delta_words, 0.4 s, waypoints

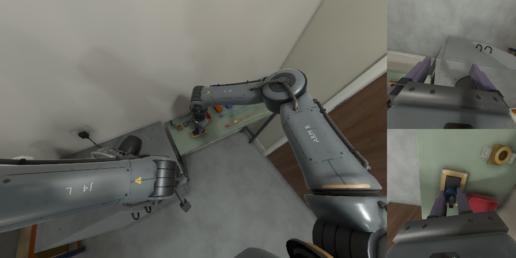R 32 673 408, 0 100 0, -73 0 69, 27. L -75 577 74, 0 100 0, -90 0 -44, 94. Camera 714, 0 85 52, 100 0 0

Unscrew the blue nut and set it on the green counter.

R up 4 ccw 21 close 26 L right 0
